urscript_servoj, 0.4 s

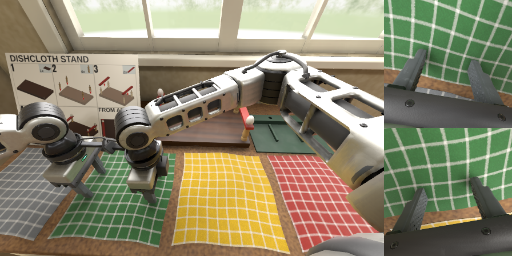R joints 90 14 -100 109 87 -81 26, 336 8 21, 0 0 -100, 94 -35 0, 61. L joints 83 46 -91 112 83 -86 -44, 401 164 21, 0 0 -100, -93 36 0, 59. Torso joints 306. Base. Head -18 42. Camera 119 -26 406, 71 -23 -67, -31 -95 0
servoj([1.5727, 0.2470, -1.7416, 1.9089, 1.5163, -1.4142, 0.4547]) # right
rq_move(113) # right
servoj([1.4455, 0.7960, -1.5897, 1.9610, 1.4510, -1.5037, -0.7669]) # left
rq_move(118) # left
set_torso([0.306])
set_base([0.000, 0.000, 0.0000])
set_head([-0.3149, 0.7345])

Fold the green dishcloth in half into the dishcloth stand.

servoj([1.5592, 0.2462, -1.7524, 1.9041, 1.5001, -1.4044, 0.4540]) # right
servoj([1.4315, 0.7943, -1.5965, 1.9565, 1.4356, -1.4908, -0.7683]) # left
set_base([0.000, 0.000, -0.0003])
